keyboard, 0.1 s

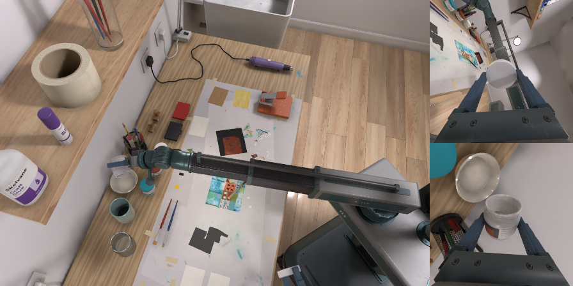R -368 1135 525, -82 55 14, -55 -71 -44, 66. L 229 1003 112, -26 0 97, 25 -97 7, 66. Camera 1252, 1 88 48, 100 -1 0

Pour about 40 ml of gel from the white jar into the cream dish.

R> s1 i1 q1 x10 L> x10
